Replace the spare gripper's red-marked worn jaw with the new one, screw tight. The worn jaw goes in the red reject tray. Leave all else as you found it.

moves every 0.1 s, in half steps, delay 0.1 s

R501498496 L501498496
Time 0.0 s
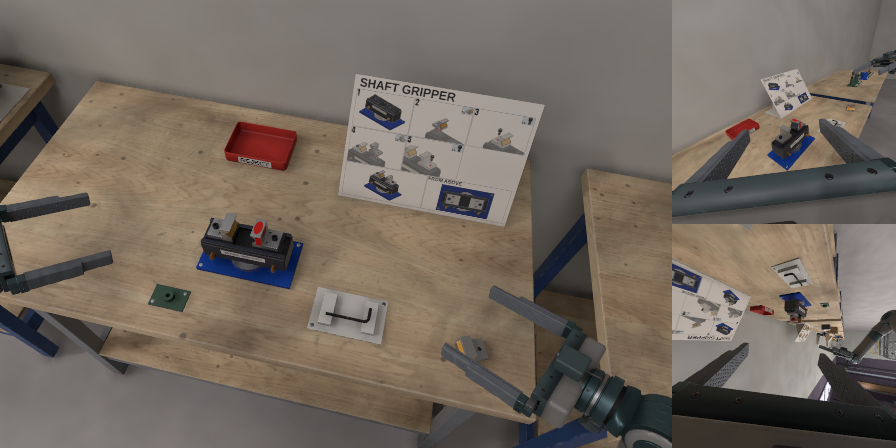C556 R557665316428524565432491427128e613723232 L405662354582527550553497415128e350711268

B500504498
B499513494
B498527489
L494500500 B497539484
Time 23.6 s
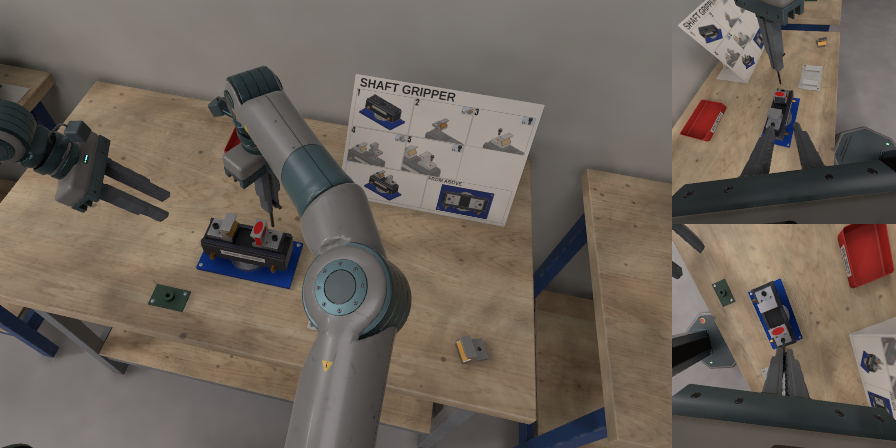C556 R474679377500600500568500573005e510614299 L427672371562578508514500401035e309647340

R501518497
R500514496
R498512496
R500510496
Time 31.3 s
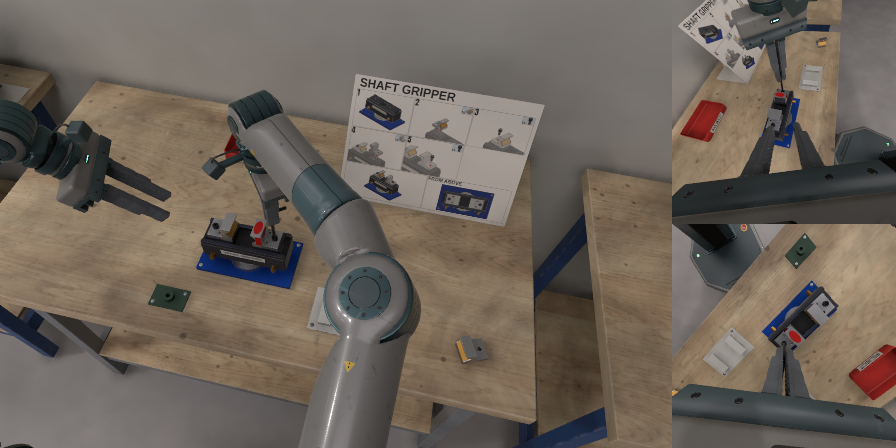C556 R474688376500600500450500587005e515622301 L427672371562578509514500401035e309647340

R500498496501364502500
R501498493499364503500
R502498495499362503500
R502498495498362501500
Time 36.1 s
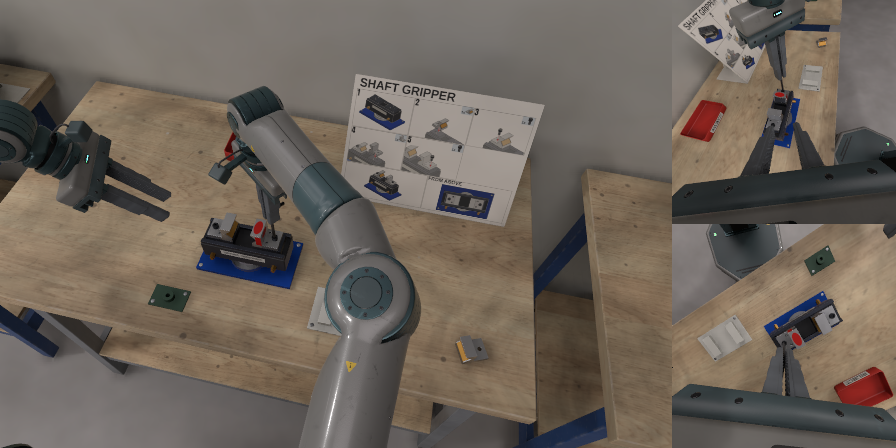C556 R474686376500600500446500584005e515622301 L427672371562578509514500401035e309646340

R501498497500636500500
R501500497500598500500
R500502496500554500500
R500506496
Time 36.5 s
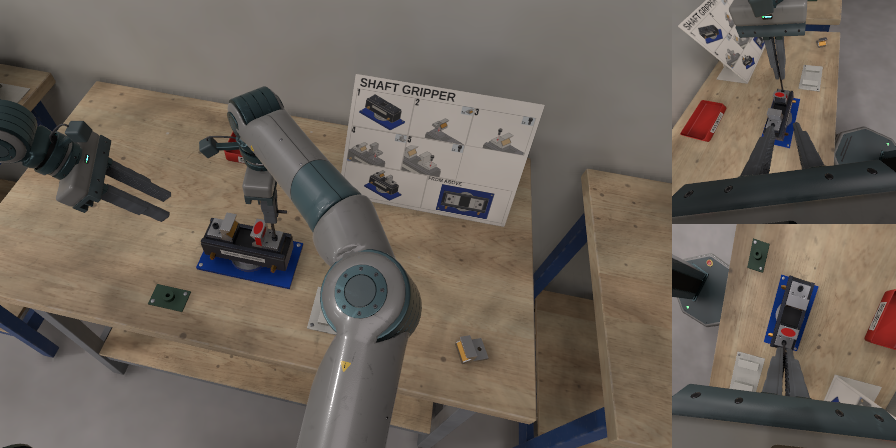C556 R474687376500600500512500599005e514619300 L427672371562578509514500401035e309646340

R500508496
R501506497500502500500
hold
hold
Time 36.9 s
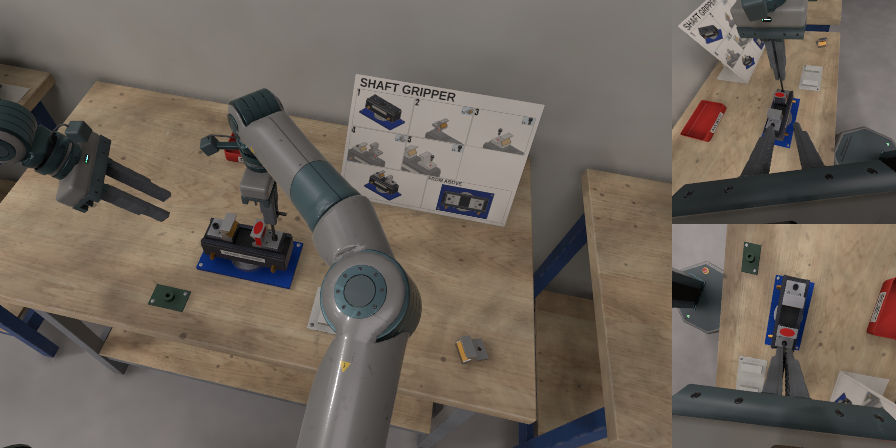C556 R474687376500600500517500598005e514619300 L427672371562578509514500401035e309646340

hold
R501498497
R501494497
R501492497
hold
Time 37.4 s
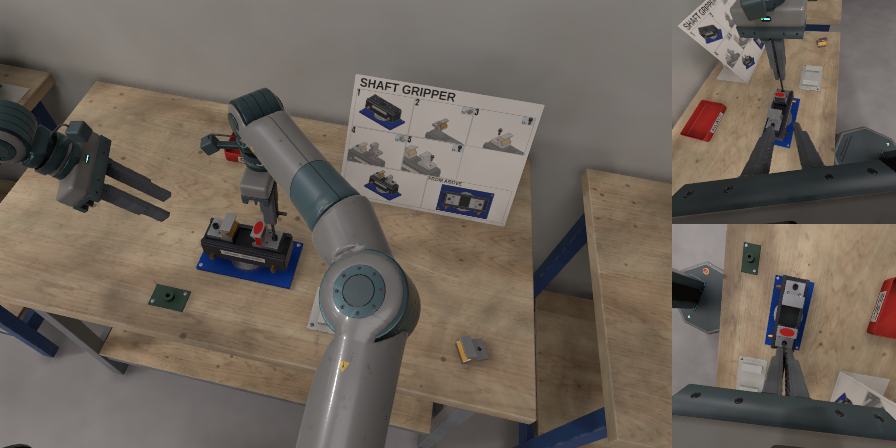C556 R474687376500600500518500598005e514620301 L427672371562578508514500401035e309646340

R500496496
R500500496
R500504496
R500506496
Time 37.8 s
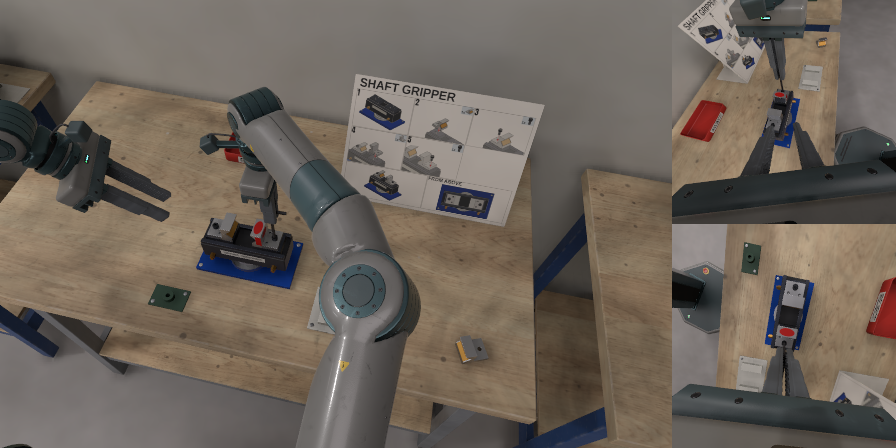C556 R473687376500600500517500598005e514619301 L427672371562578509514500401035e309646340

hold
R501504497
hold
hold
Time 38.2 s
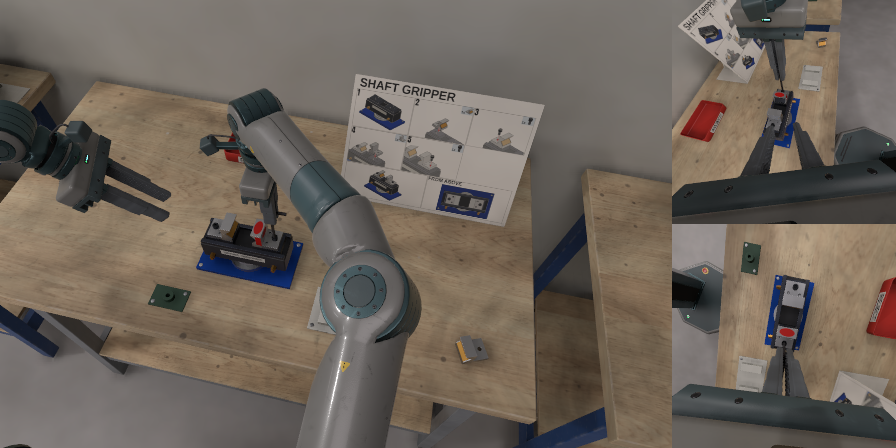C556 R473687376500600500517500598005e514619301 L427672371562578509514500401035e309646340

R501498497
R500494496
R500492496
hold
R502496495
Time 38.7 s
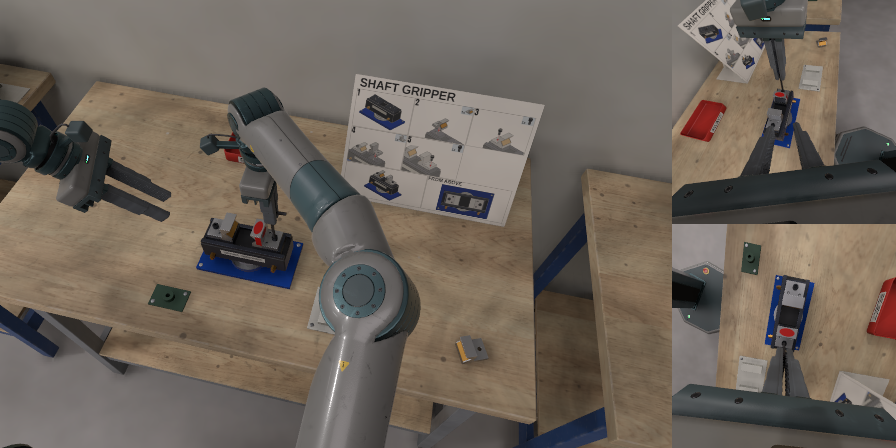C556 R473687376500600500517500598005e514619301 L427672371562578508514500401035e309646340

R503500497
R503502497
R501502497500504500500
R501502497500518500500
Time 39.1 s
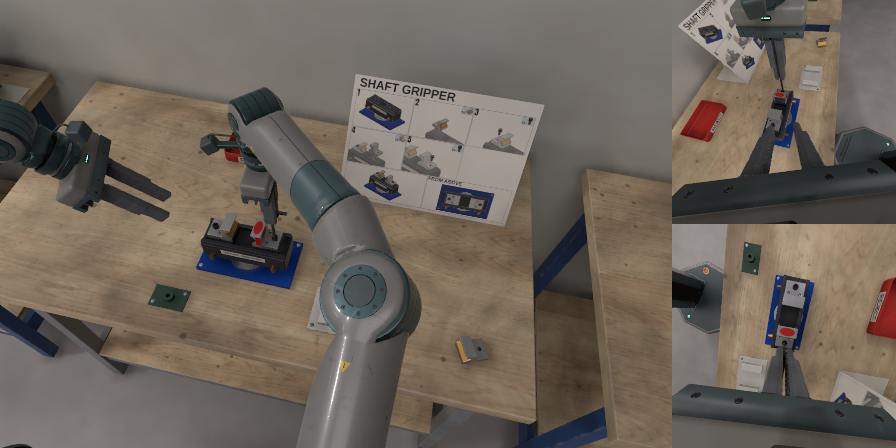C556 R474687376500600500517500598005e514619300 L427672371562578509514500401035e309646340

R500500496500532500500
R500498496500530500500
R500498496500512500500
R500498496500472500500
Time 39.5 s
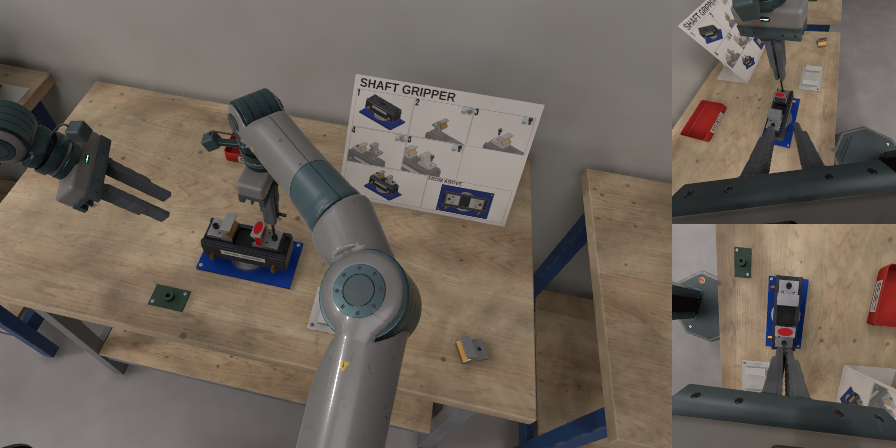C556 R474687376500600500530500595005e514619300 L427672371562578509514500401035e309646340

R500498496500438500500
R500498496500440500500
R500498496500466500500
R500498496500500500500
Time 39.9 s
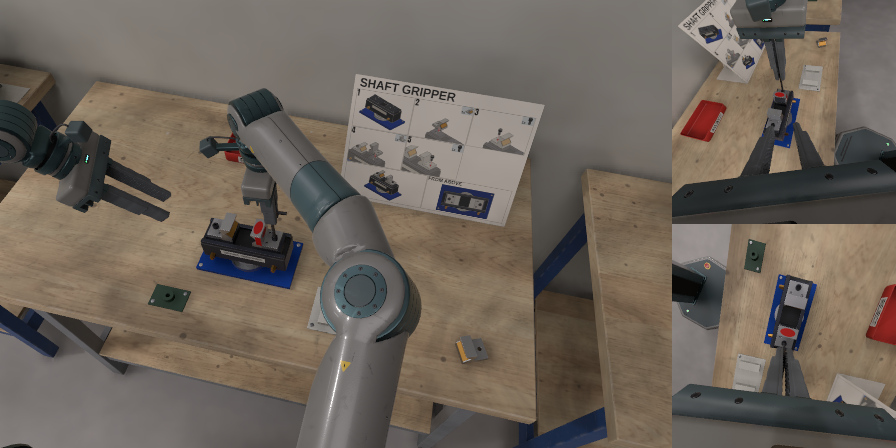C556 R474687376500600500508500600005e514620301 L427672371562578509514500401035e309646340

R500500496500522500500
R501500497500524500500
R501502497
R500502496
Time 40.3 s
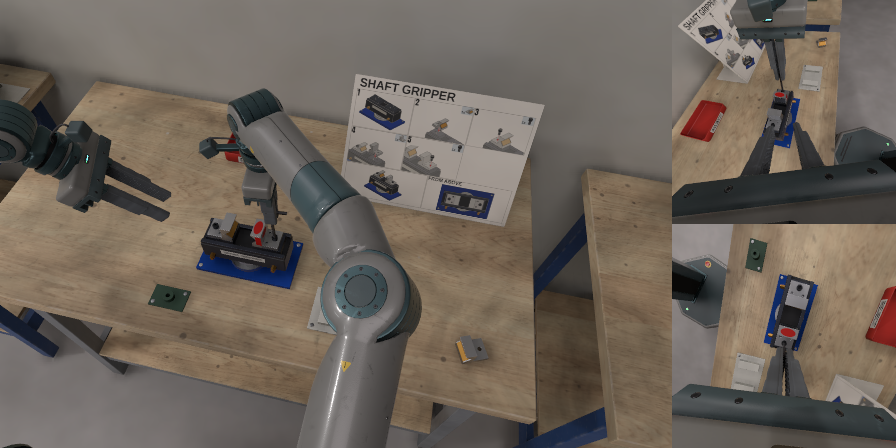C556 R474687376500600500512500599005e514620301 L427672371562578509514500401035e309646340

R500502496
hold
hold
hold
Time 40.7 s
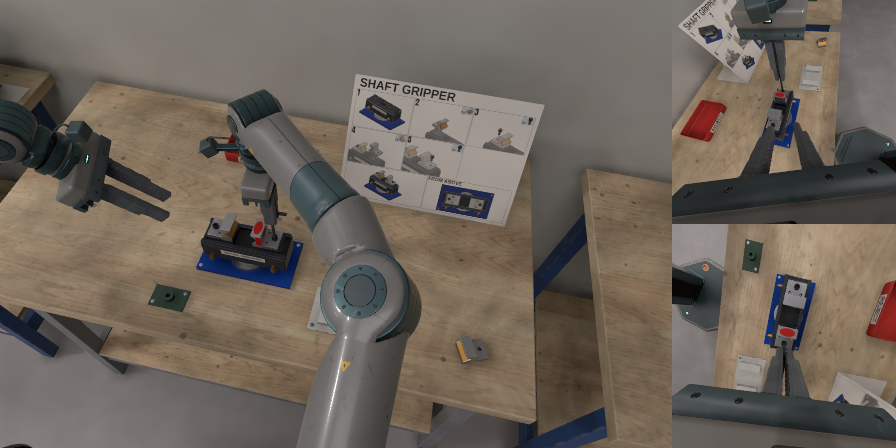C556 R474688376500600500515500599005e514620301 L427672371562578509514500401035e309646340

hold
R500498496500456500500
R500498496498410501500
R502498495498374501500
R502498495498362501500
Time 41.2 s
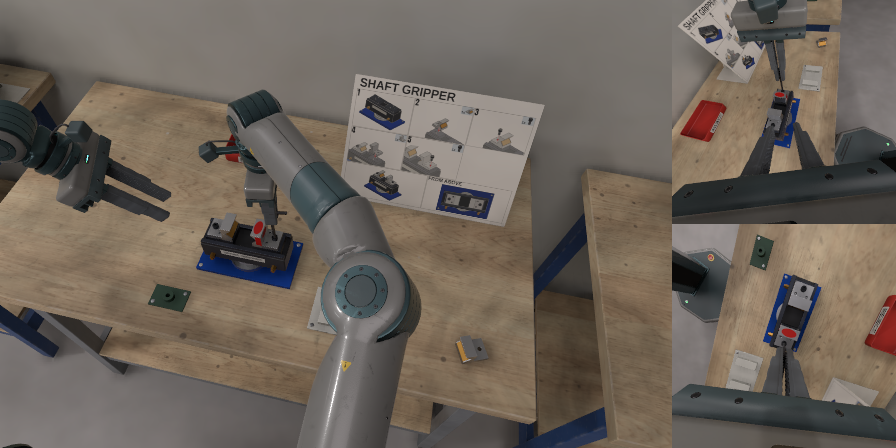C556 R474688376500600500495500600005e514620301 L427672371562578509514500401035e309646340

R502498495501360502500
R502498495501358502500
R502498495498358501500
R502498495498358501500
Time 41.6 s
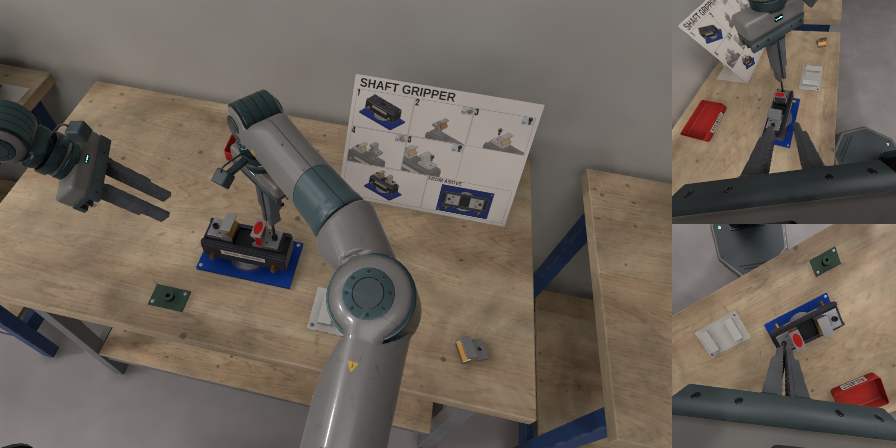C556 R474688376500600500425500567005e516623301 L427672371562578509514500401035e309646340

R500498496498358501500
R502498495500358500500
R502498495500358500500
R502498495500358500500
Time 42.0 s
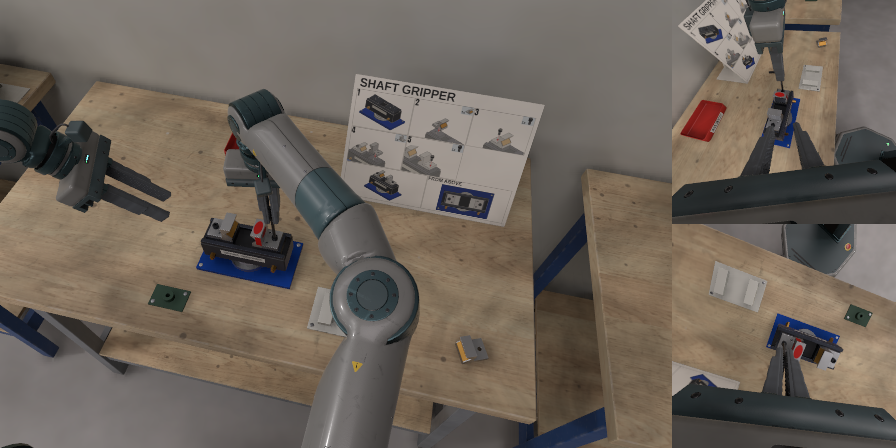C556 R474688376500600500400500492005e516626302 L427672371562578509514500401035e309646340

R502498495498358501500
R503498497497358499500
R503498497499358498500
R502498495499358498500
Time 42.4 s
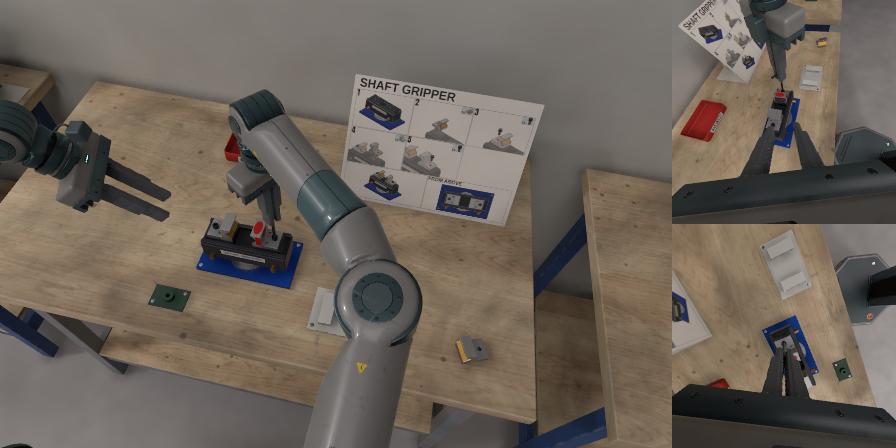C556 R474688376499600500437500422005e517628302 L427672371562578509514500401035e309646340

R502498495500358500500
R503498497500358500500
R503498497499358498500
R501498497499358498500
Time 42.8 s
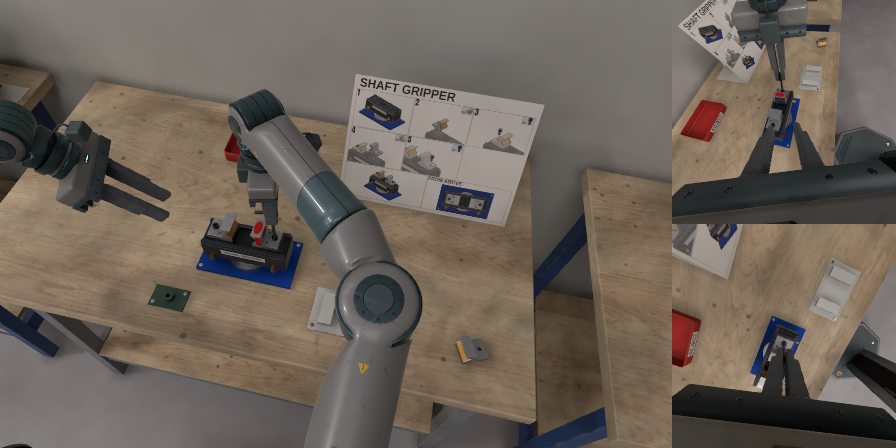C556 R474688376499600500513500401005e517630302 L427672371562578509514500401035e309646340

R501498497499356498500
R501498497500356500500
R501498497500356500500
R502498495502358499500
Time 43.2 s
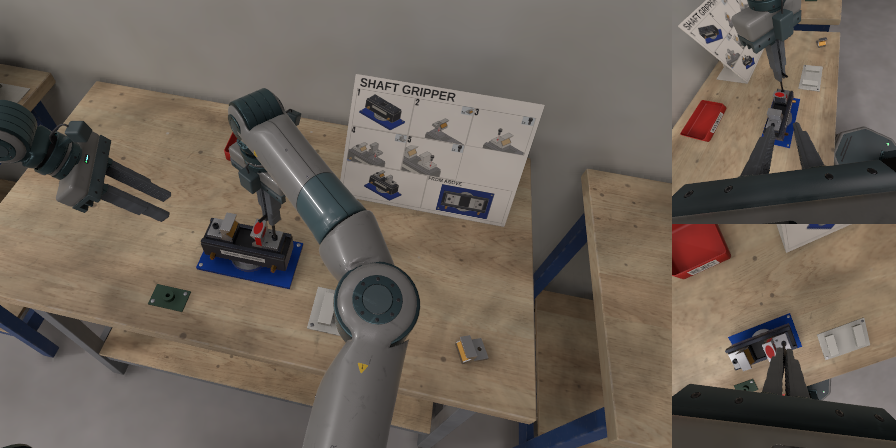C556 R474688376500600500581500441005e516631303 L427672371562578509514500401035e309646340

R500498496502358499500
R500498496502366499500
R501492497499404498500
R501486497499454498500
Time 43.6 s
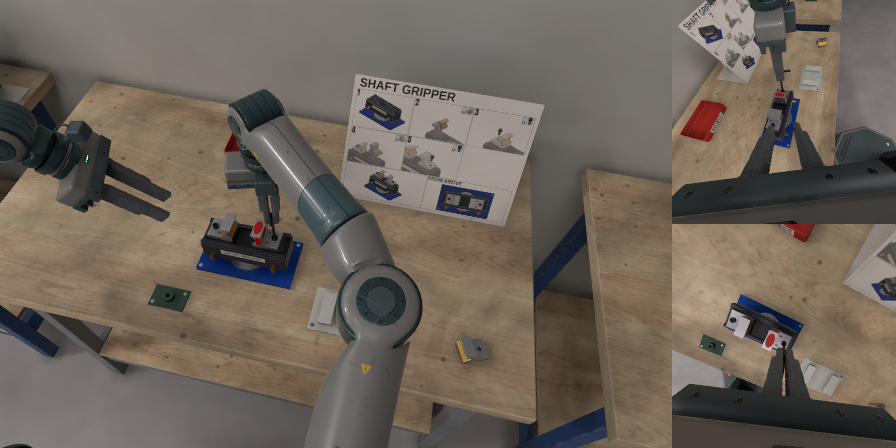C556 R474688376500600500598500517005e517632303 L427672371562578509514500401035e309646340

R501484497500524500500
R502486495502582499500
R502494495500620500500
R502498495500636500500
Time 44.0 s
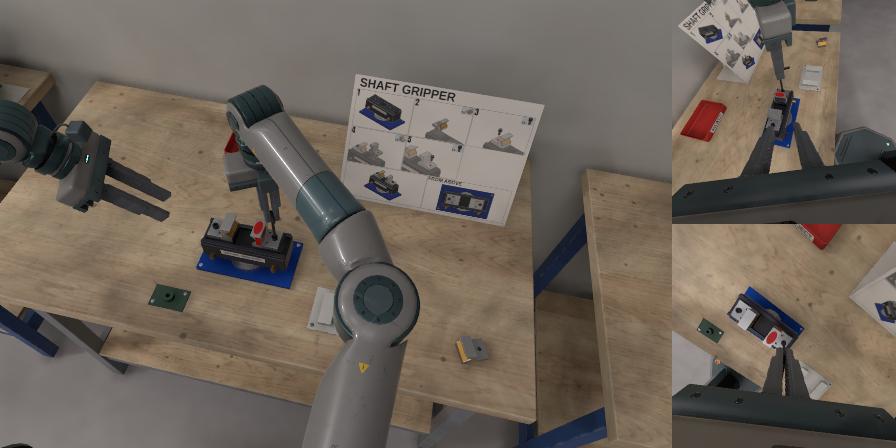C556 R474686376500600500598500520005e516631303 L427672371562578509514500401035e309646340

R501498497500642500500
R498498496500642500500
R500498496501642502500e496488500
R500498496503642501500
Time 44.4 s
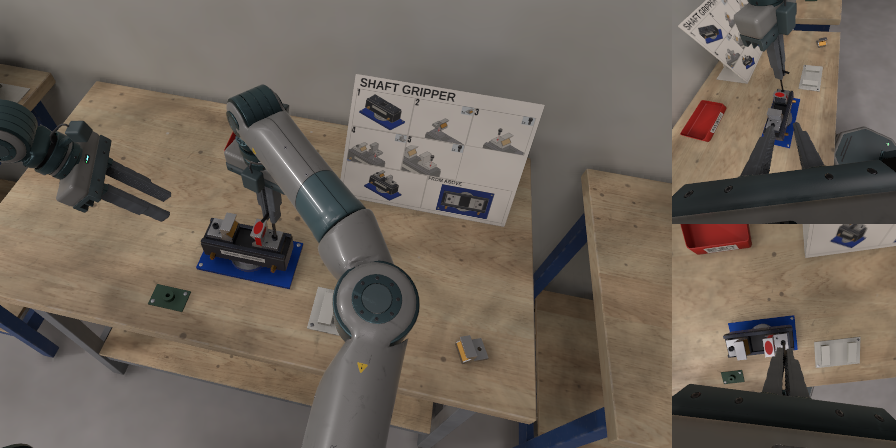C556 R474686376501600500583499445005e516630303 L427672371562578509514500401035e309646340

R503496497502644499500
R501496497500644500500
R500498496500644500500
R500498496500644500500
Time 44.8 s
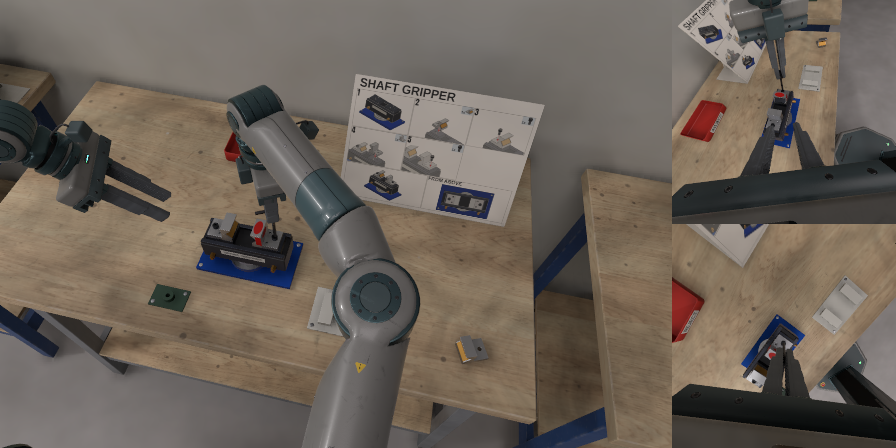C556 R474686376500600500517500401005e516628302 L427672371562578509514500401035e309646340

R500498496502644499500
R500498496502644499500
R500496496502644499500
R500498496501644502500
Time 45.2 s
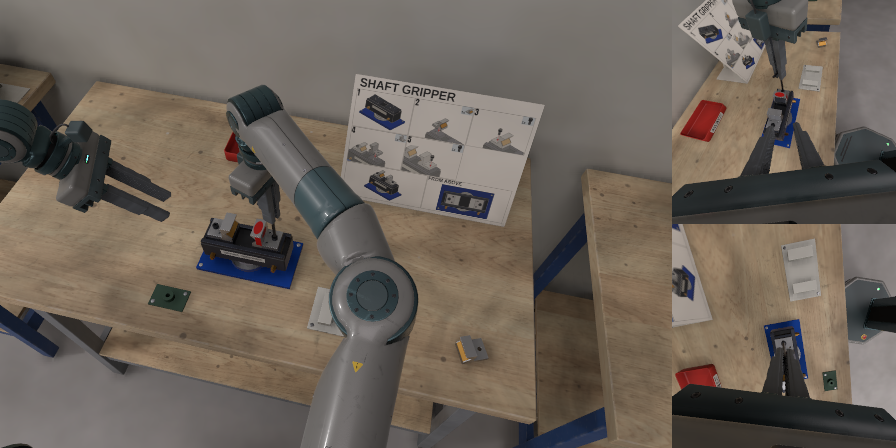C556 R474686376500600500440500420005e516626302 L427672371562578509514500401035e309646340

R501498497501642502500
R501498497500642500500
R501498497500644500500
R500498496500644500500
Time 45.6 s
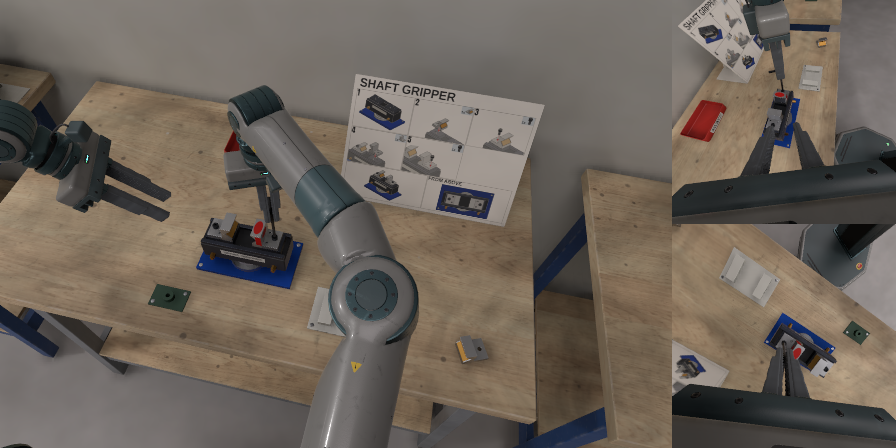C556 R474686376500600500401500489005e516624302 L427672371562578509514500401035e309646340

R500496496502644499500
R500496496500644500500
R501498497500644500500
R501498497500644500500
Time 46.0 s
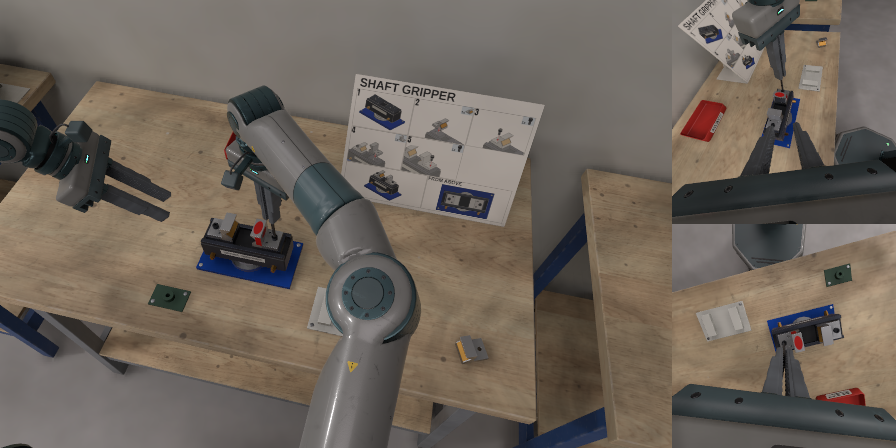C556 R474686376500600500424500565005e515622301 L427672371562578509514500401035e309646340

R501498497500642500500
R500498496500636500500
R500500496500598500500
R500502496
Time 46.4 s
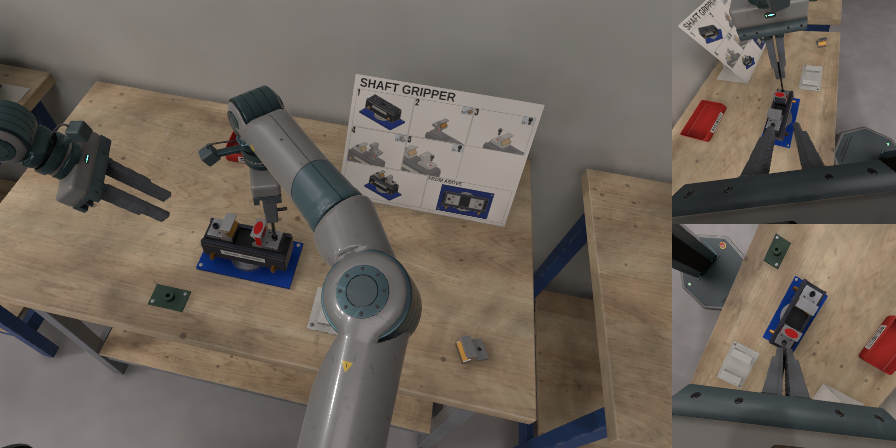C556 R474686376500600500495500600005e514619300 L427672371562578509514500401035e309646340

R501506497500520500500
R501508497500506500500
hold
hold
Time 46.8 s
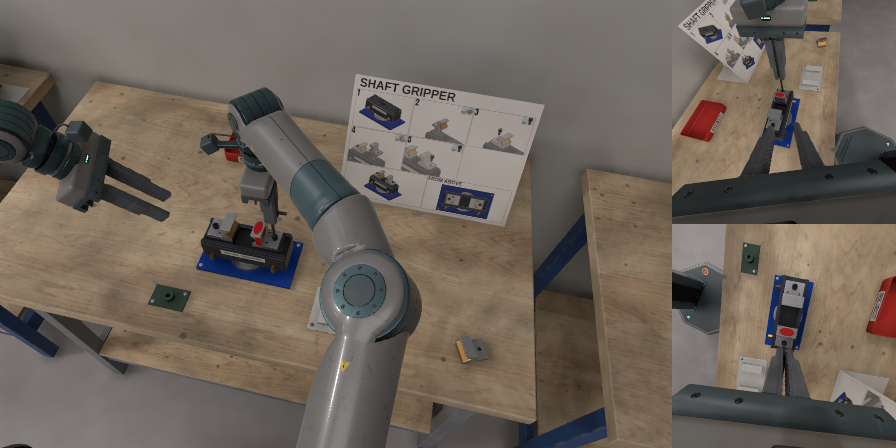C556 R474687376500600500518500598005e514619300 L427672371562578509514500401035e309646340

hold
hold
R500498496500458500500
R500498496500416500500
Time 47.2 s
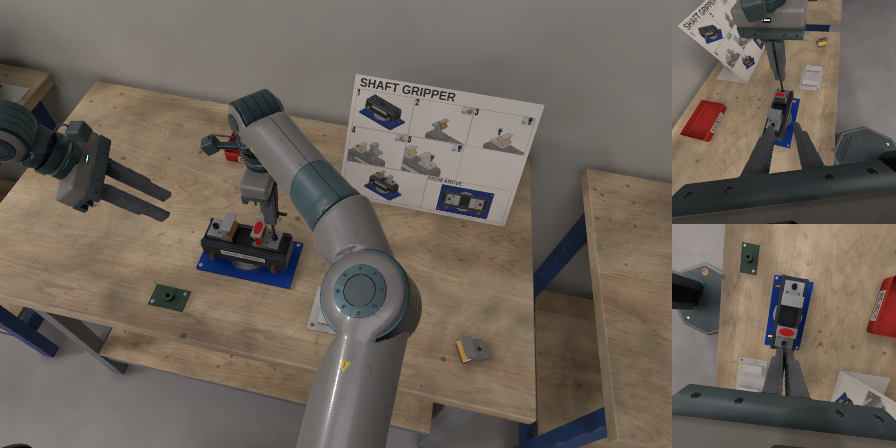C556 R474688376500600500518500598005e514619300 L427672371562578509514500401035e309646340

R500498496500382500500
R502498495500372500500
R502498495500368500500
R502498495500366500500
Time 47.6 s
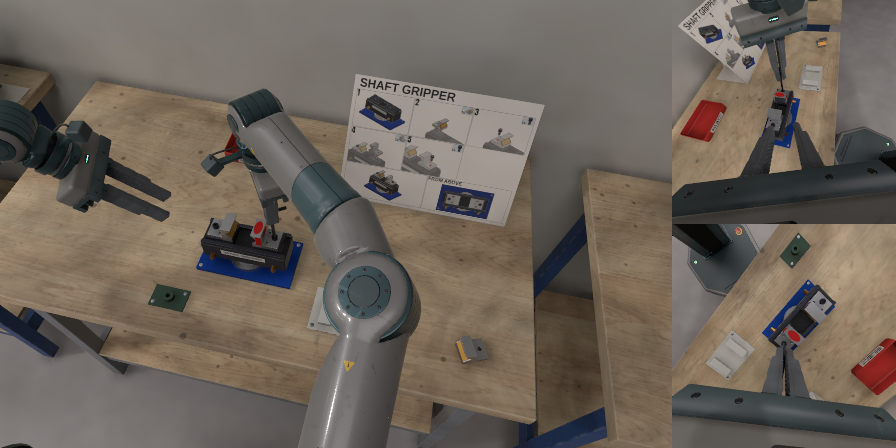C556 R474688376500600500456500590005e515621301 L427672371562578509514500401035e309646340

R502498495500366500500
R502498495498366501500
R502498495498366501500
R502498495498366501500
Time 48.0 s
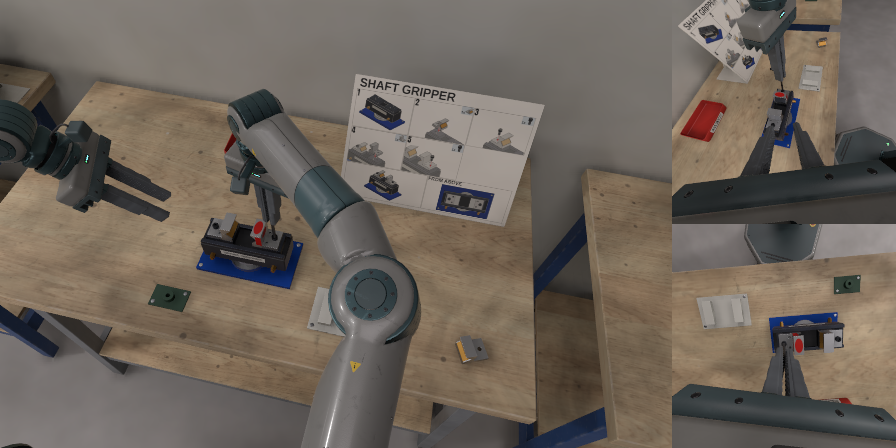C556 R474688376500600500406500534005e516624301 L427672371562578509514500401035e309646340

R502498495500366500500
R502498495500366500500
R502498495500366500500
R503498497499366498500
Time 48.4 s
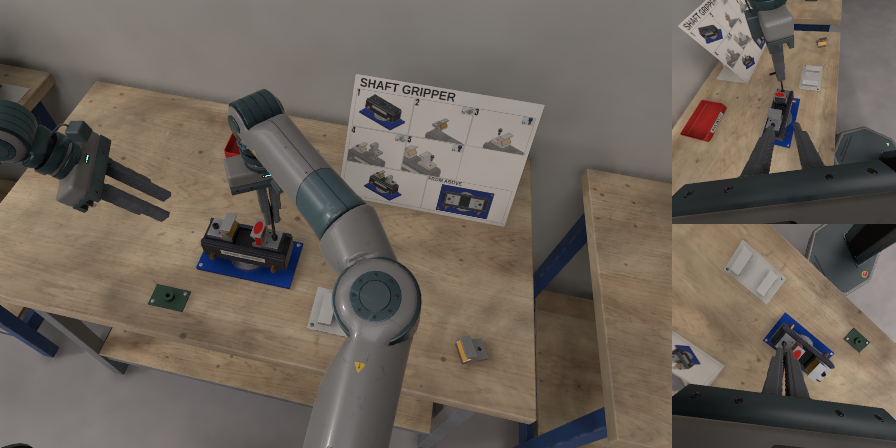C556 R474688376500600500408500460005e517626302 L427672371562578509514500401035e309646340

R501498497499366498500
R501498497499366498500
R503498497499366498500
R502498495500366500500
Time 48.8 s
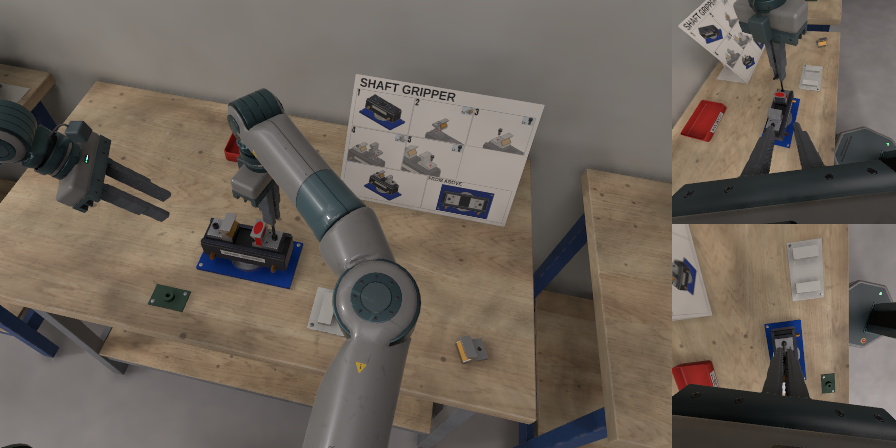C556 R474688376500600500462500408005e516628302 L427672371562578509514500401035e309646340

R502498495500366500500
R503498497500366500500
R501498497499366498500
R501498497499366498500
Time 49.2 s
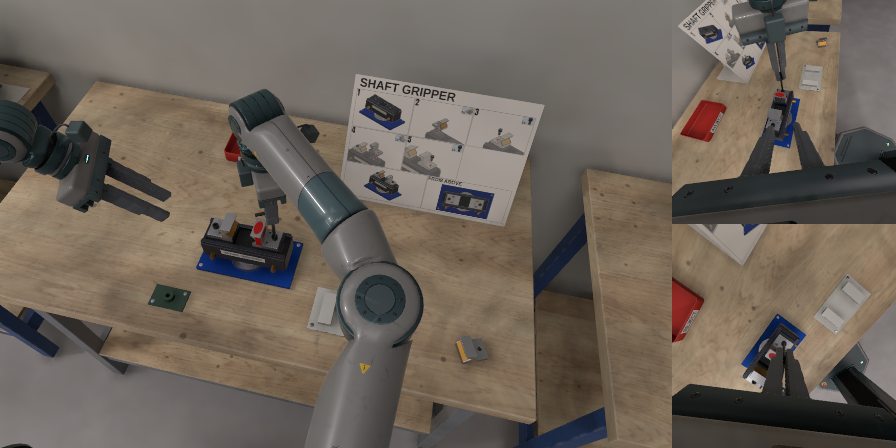C556 R474687376499600500536501407005e517630302 L427672371562578509514500401035e309646340

R501498497499366498500
R501498497500366500500
R500498496500366500500
R500498496500366500500
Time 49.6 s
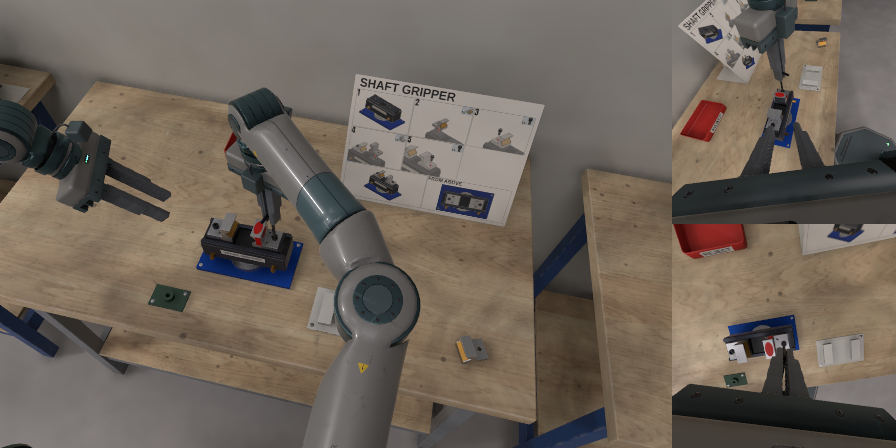C556 R474687376500600500591500457005e516631303 L427672371562578509514500401035e309646340

R500498496502366499500
R500498496500372500500
R500492496500408500500
R501486497500456500500
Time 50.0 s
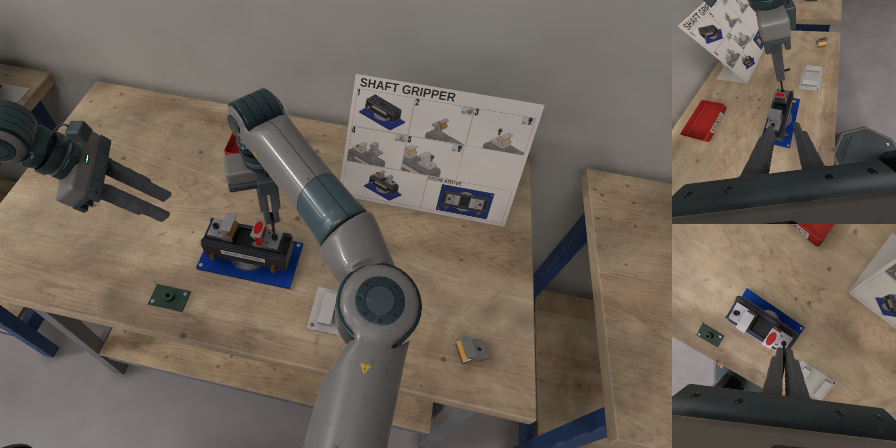C556 R474687376500600500595500530005e517632303 L427672371562578509514500401035e309646340

R501484497500526500500
R502486495502582499500
R502494495500620500500
R502498495500636500500
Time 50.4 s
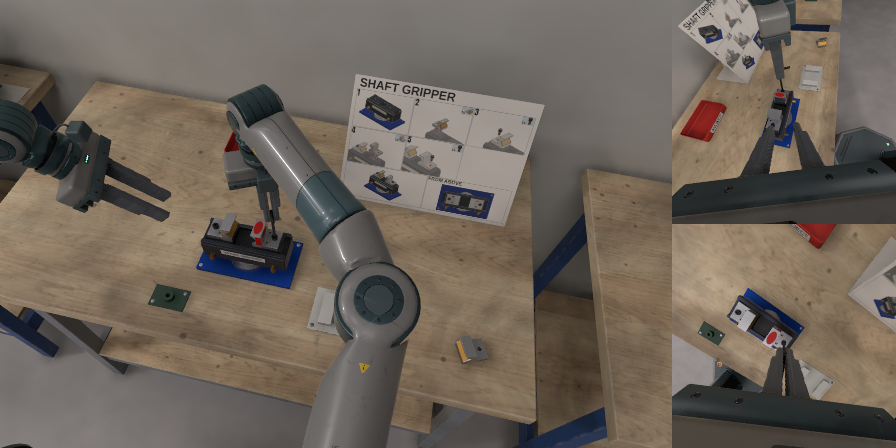C556 R474686376500600500599500515005e516631303 L427672371562578509514500401035e309646340

R501500497500642500500
R501498497500642500500
R501498497500642500500
R500496496500644500500
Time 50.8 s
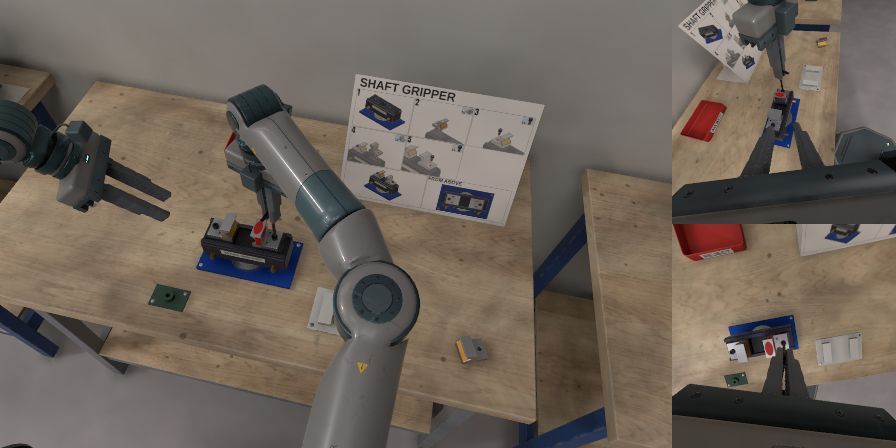C556 R474686376500600500580499440005e516630303 L427672371562578509514500401035e309646340

R500498496500644500500e494488496
R500496496502644499500
R500496496502642499500
R500498496503644501500
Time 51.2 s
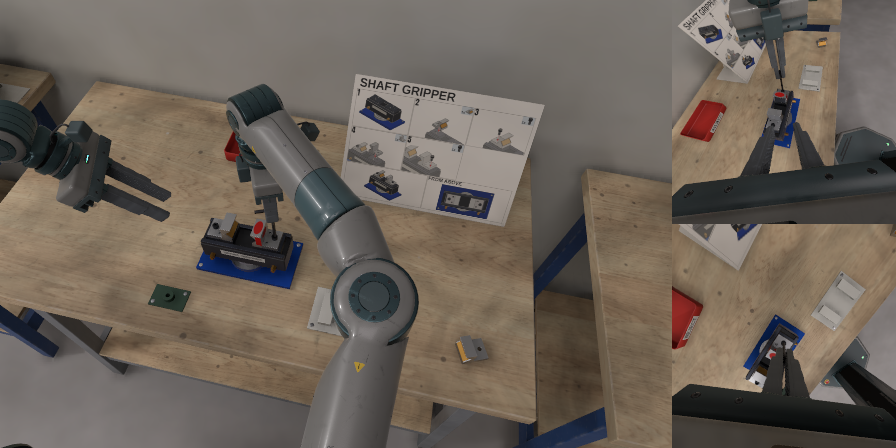C556 R474686376501600499511499401005e516628302 L427672371562578509514500401035e309646340

R501498497501644502500
R503498497501644502500
R501498497500644500500
R500498496500644500500
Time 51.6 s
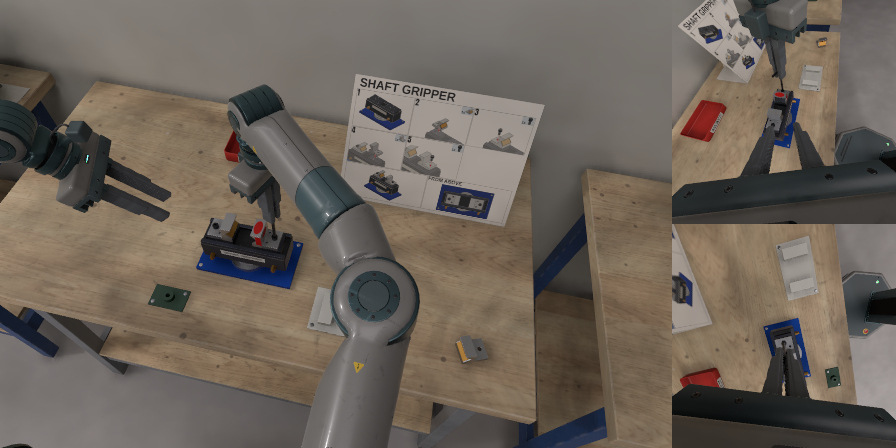C556 R474686376500600500435500424005e516626302 L427672371562578509514500401035e309646340

R500498496500642500500
R500498496500642500500
R500496496500644500500
R500496496500644500500
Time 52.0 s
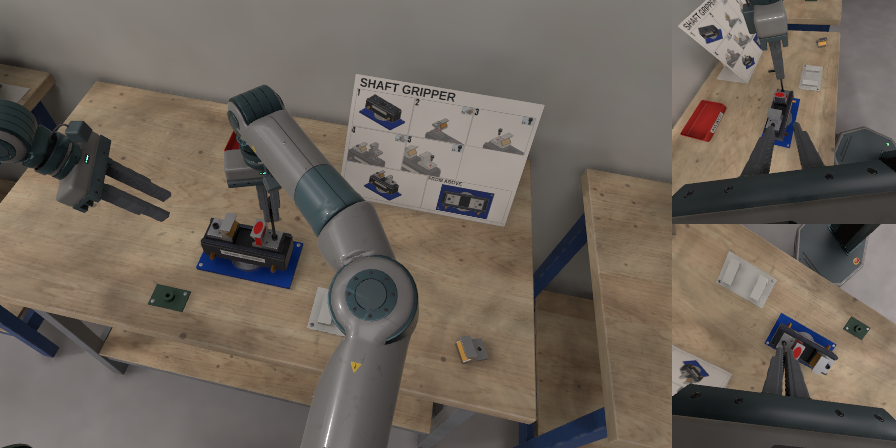C556 R474686376500600500400500495005e516624302 L427672371562578509514500401035e309646340

R501496497500644500500
R500498496500644500500
R501498497499644498500
R501498497500644500500
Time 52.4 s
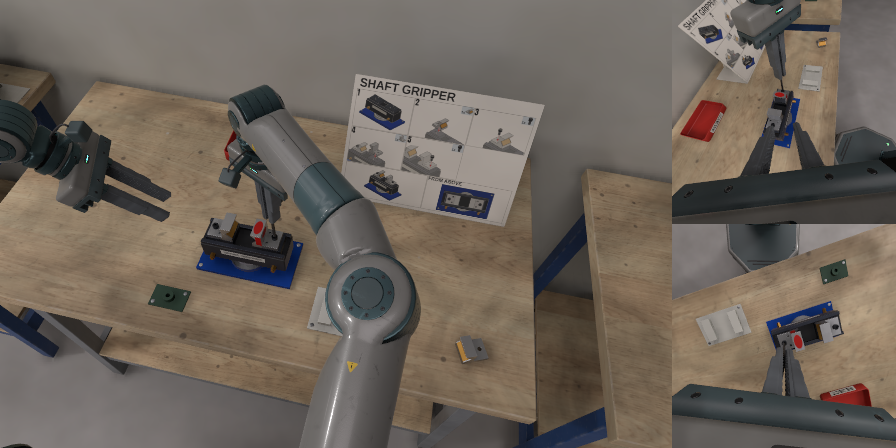C556 R474686376499600500429500570005e515622301 L427672371562578509514500401035e309646340

R501498497500642500500
R500498496500636500500
R500500496500598500500
R500502496500554500500
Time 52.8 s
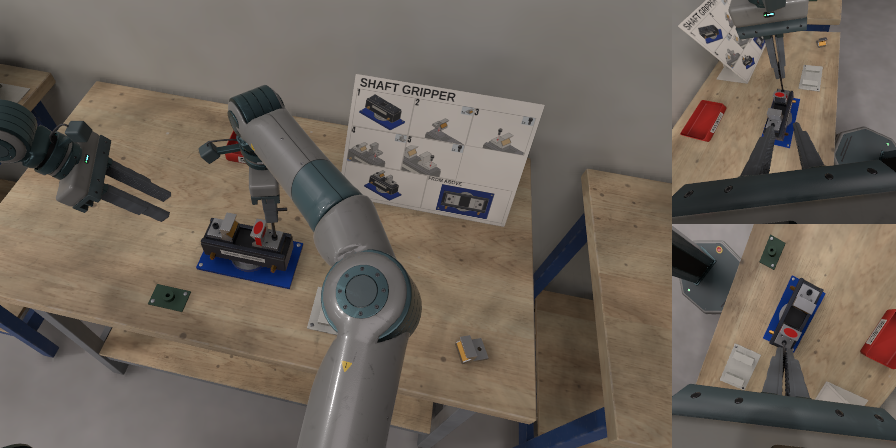C556 R474686376500600500500500600005e514620300 L427672371562578509514500401035e309646340

R501506497
R501508497
R501506497500502500500
hold
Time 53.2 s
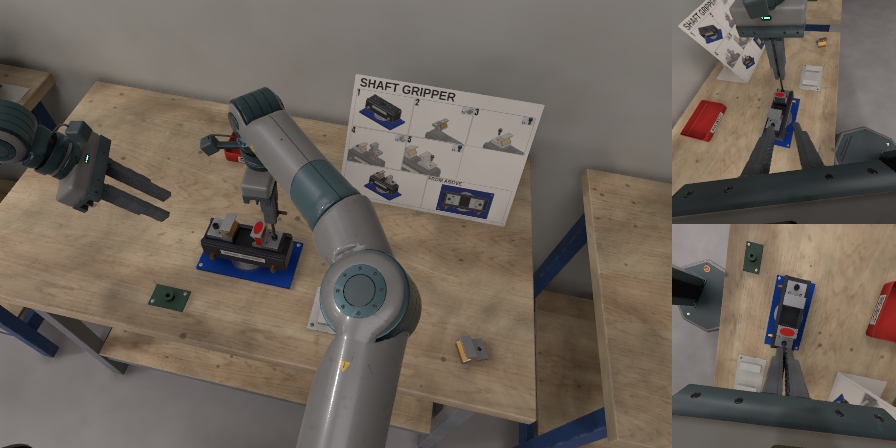C556 R474687376499600500515500599005e514619300 L427672371562578509514500401035e309646340

R500500496
hold
hold
R500498496500456500500
R500498496500410500500
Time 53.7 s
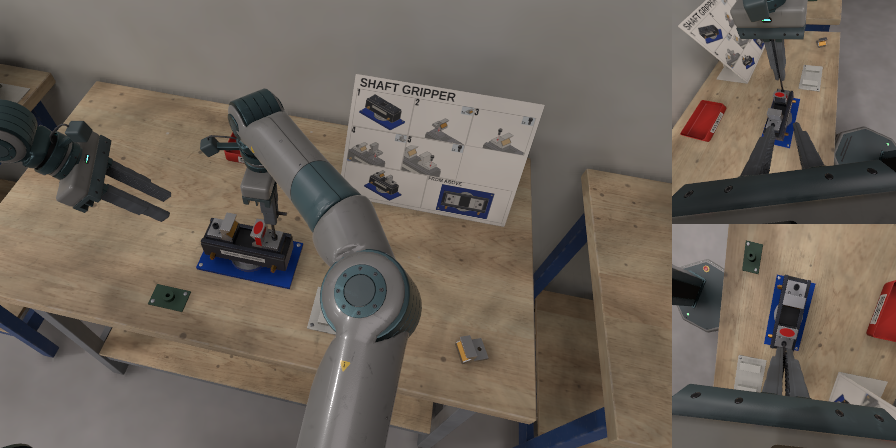C556 R474688376500600500514500599005e514620301 L427672371562578509514500401035e309646340

R502498495500374500500
R502498495500362500500
R502498495500360500500
R502498495500358500500
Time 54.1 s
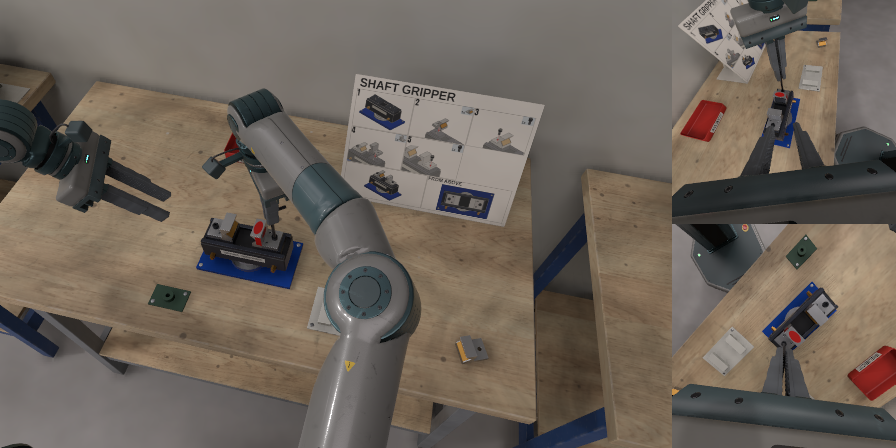C556 R474688376500600500449500586005e515622301 L427672371562578509514500401035e309646340

R503498497498358501500
R503498497498358501500
R503498497498358501500
R500498496500358500500
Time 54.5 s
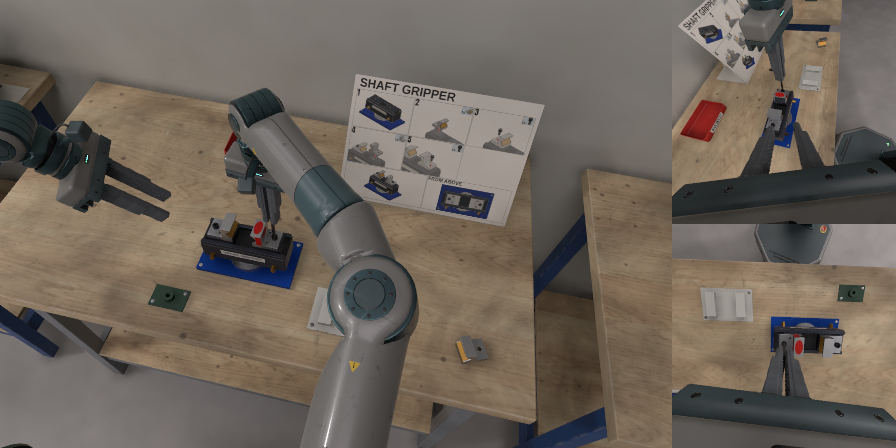C556 R474687376500600499403500523005e516625302 L427672371562578509514500401035e309646340

R502498495500358500500
R502498495500358500500
R502498495500358500500
R502498495500356500500
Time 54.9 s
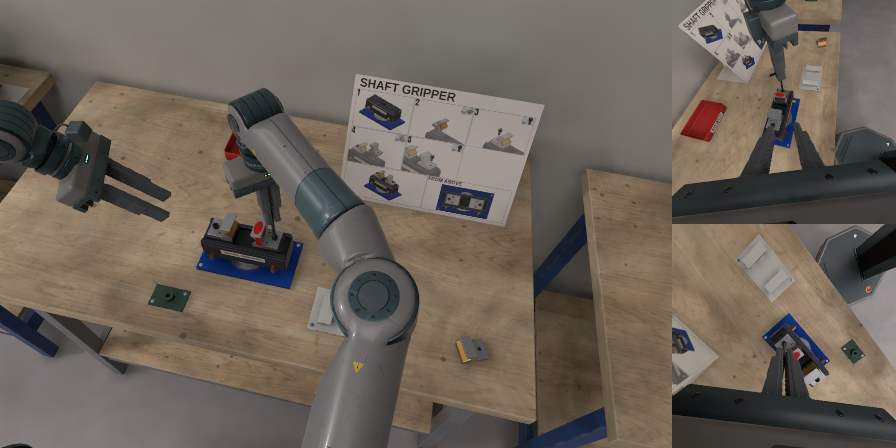C556 R474687376500600500416500445005e516627302 L427672371562578509514500401035e309646340

R503498497500356500500
R503498497498358501500
R501498497499358498500
R501498497499358498500
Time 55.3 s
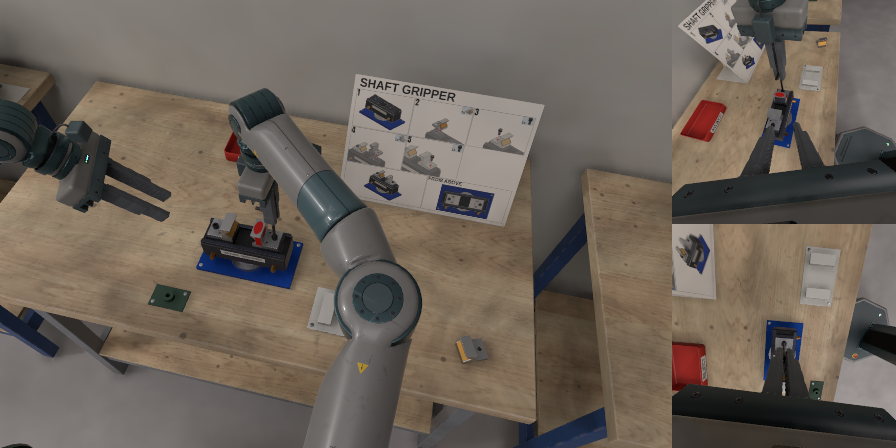C556 R474687376499600500483500402005e517629302 L427672371562578509514500401035e309646340

R500498496500358500500
R500498496500358500500
R503498497500356500500
R501498497500356500500
